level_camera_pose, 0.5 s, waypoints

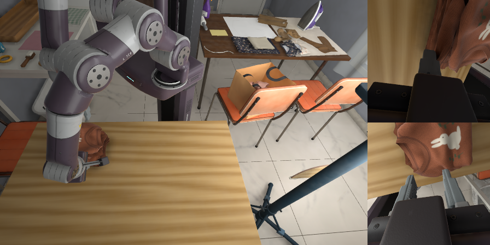R -345 560 462, -3 100 -7, -100 -3 0, 48. L -315 672 314, -16 88 45, -4 -46 89, 0. Base. Camera 1528, 6 78 63, 100 -8 0
R414640365497600493400497500048 L421668328484588545496454589000 B500500500

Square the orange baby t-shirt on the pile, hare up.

R422647357494599486400495507045 L421668328480585549497450586000
